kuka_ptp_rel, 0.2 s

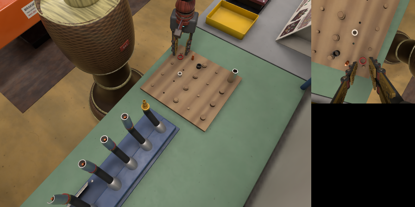R joints -12 9 46 105 -1 21 -95, 449 90 49, 0 -1 -100, -95 -31 0, 35. Torso joints 266. Camera 719 -423 711, -29 33 -90, 82 58 -5

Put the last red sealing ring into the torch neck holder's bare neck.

PTP_REL {A1 -0.04, A2 0.08, A3 -0.01, A4 -0.09, A5 -0.01, A6 0.05, A7 0.05}
